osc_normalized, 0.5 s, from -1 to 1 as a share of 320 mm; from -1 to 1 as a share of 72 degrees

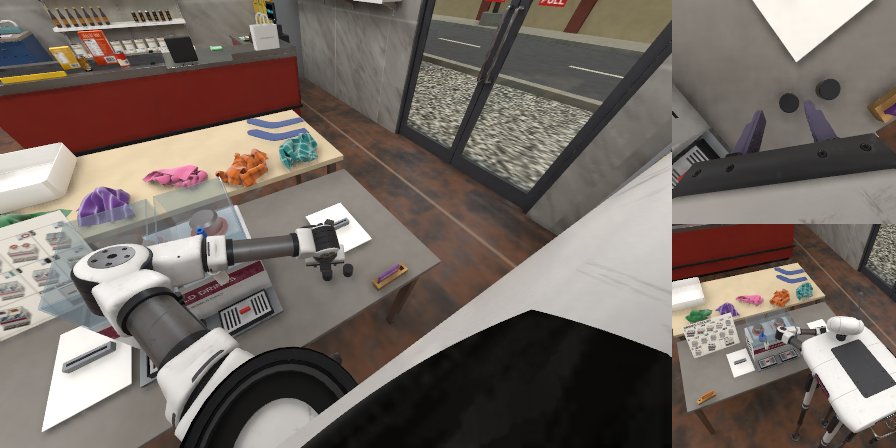R 598 -210 106, 30 -13 -95, -42 -91 0, 54. Base. Camera 238 -40 741, 58 -34 -74, -51 -86 0

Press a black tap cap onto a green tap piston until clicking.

[-0.002, -0.008, -0.092, -0.006, -0.010, -0.016, 0.01, 0.000, 0.000, 0.000]
